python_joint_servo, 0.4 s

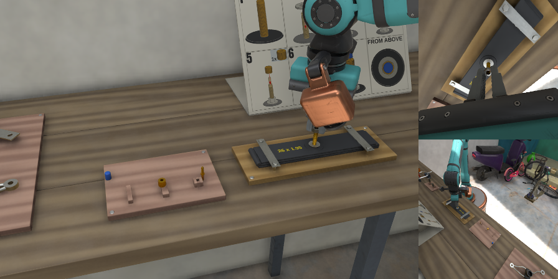R joints -20 -5 112 0 73 -96, 561 186 72, -1 0 -100, -89 -45 0, 12. Camera 151 756 504, 65 -50 -57, -61 -79 -1
arm.servo_j([-0.355, -0.084, 1.955, 0.002, 1.273, -1.680])
arm.gripper.move(0.012)

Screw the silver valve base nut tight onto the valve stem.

arm.servo_j([-0.356, -0.081, 1.966, 0.002, 1.259, -1.679])
arm.gripper.move(0.009)
